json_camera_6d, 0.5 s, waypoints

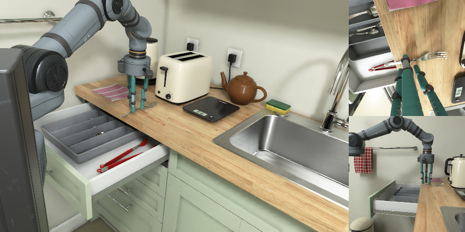R -156 -42 1111, -10 89 44, 20 -41 89, 39. Base. Camera 1407, 9 -89 -44
{"arm": {"position": [-0.156, -0.042, 1.111], "rotation": [-0.975, -0.173, 0.137, 0.198, -0.414, 0.888], "gripper": 0.039}, "base": [0.000, 0.000, 0.000]}

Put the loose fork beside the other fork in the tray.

{"arm": {"position": [-0.157, -0.025, 1.119], "rotation": [-0.975, -0.172, 0.139, 0.201, -0.423, 0.883], "gripper": 0.000}, "base": [0.000, 0.000, 0.000]}
